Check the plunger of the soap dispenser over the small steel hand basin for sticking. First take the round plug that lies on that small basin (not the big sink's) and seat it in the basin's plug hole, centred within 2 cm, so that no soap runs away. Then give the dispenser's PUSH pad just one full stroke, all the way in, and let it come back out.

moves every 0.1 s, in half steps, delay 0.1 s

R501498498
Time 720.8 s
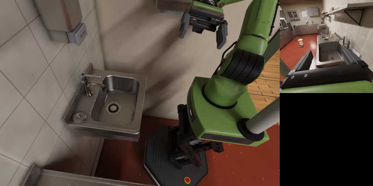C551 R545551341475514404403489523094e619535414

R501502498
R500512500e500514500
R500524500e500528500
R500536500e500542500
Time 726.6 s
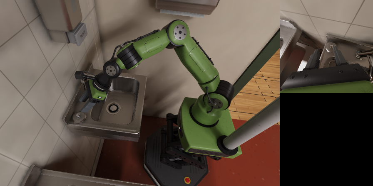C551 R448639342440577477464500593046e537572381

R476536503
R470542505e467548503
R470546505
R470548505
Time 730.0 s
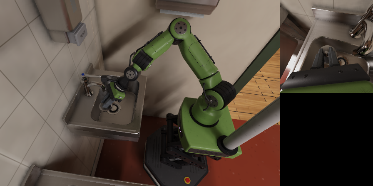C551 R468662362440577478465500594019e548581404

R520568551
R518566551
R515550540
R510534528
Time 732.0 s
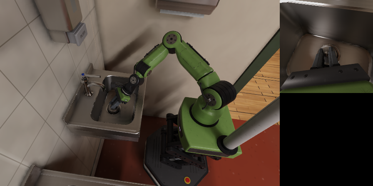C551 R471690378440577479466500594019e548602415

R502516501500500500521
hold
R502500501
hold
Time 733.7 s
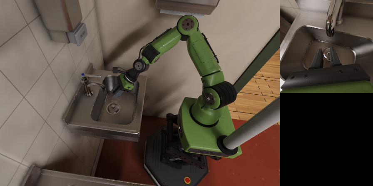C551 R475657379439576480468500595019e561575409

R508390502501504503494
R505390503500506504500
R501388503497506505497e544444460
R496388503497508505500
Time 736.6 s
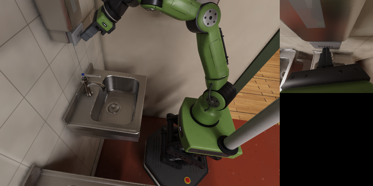C551 R452581382425565492490500599000e557555381

R524496497501500503520
R553494494
R574494492499500502540
R584494490499500497540e585470498
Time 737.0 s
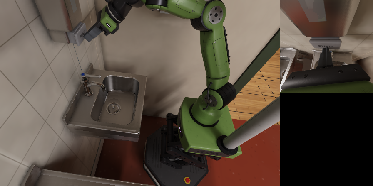C551 R459580381424565493490500600000e569551384

R583496489501498494540
R569498489501498489540
R554498492501500489540
R539498496499500493540
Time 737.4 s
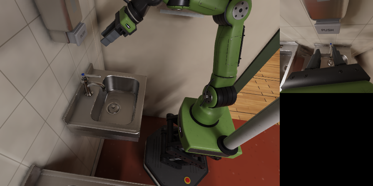C551 R474580379427568493490499599053e582546380

R526498498499500497533
R514498499
hold
hold
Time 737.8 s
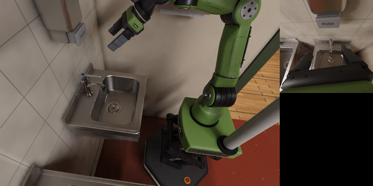C551 R479579379428569493490500600094e585546380

hold
hold
hold
R504496502
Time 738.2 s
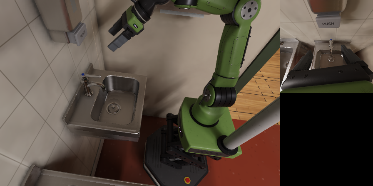C551 R479580379429570493490500599094e585546380

hold
R504498502
hold
hold
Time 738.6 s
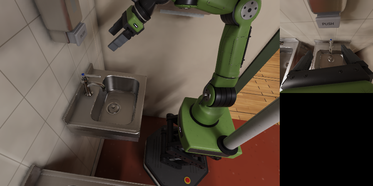C551 R479580379429570493490500599094e585546380

hold
hold
hold
hold
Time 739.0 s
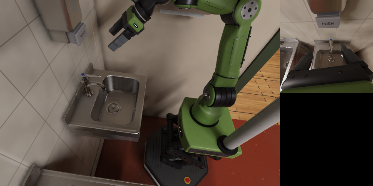C551 R479580379429570493490500599094e585546380

hold
hold
hold
hold
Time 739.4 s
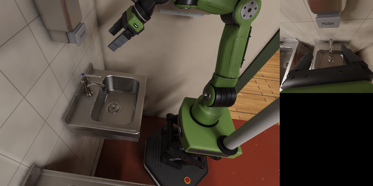C551 R479580379429570493490500599094e585546380

hold
hold
hold
hold
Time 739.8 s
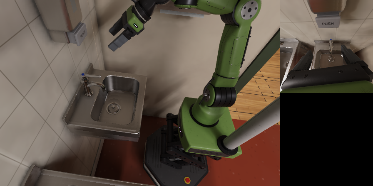C551 R479580379429570493490500599094e585546380

hold
hold
hold
hold
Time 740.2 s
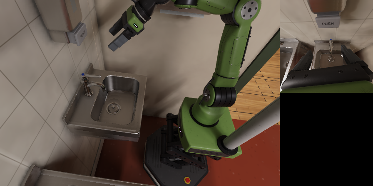C551 R479580379429570493490500599094e585546380

done
